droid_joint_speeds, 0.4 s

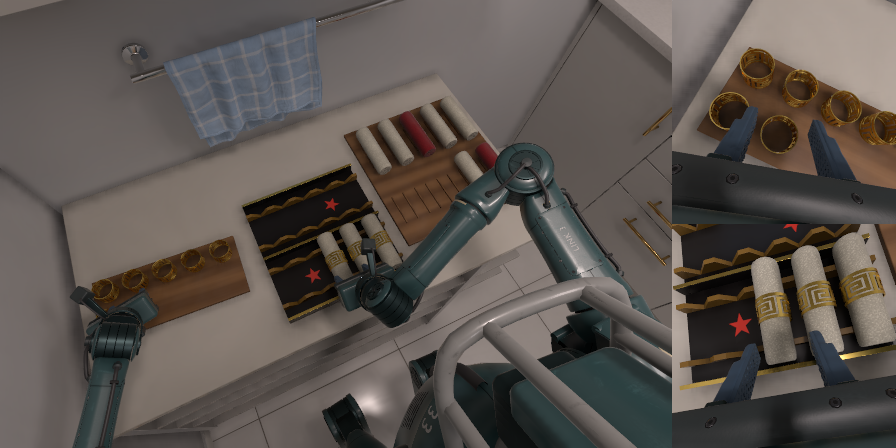R joints 96 10 -108 119 -125 86 117, 401 14 83, 57 -1 -82, -2 -100 -1, 54. L joints 64 76 -74 98 57 -50 -138, 553 458 79, 63 11 -77, 17 -99 -1, 55. Torso joints 322. Base. Camera 168 171 893, 40 -20 -90, -44 -90 0

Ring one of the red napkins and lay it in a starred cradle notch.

[0.17, 0.71, -0.12, 0.42, -0.08, -0.19, -0.24, 0.51, 0.00, 0.00, 0.00, 0.00, 0.01, 0.00, -0.01, 0.50, -0.003, 0.000, 0.000, 0.000]
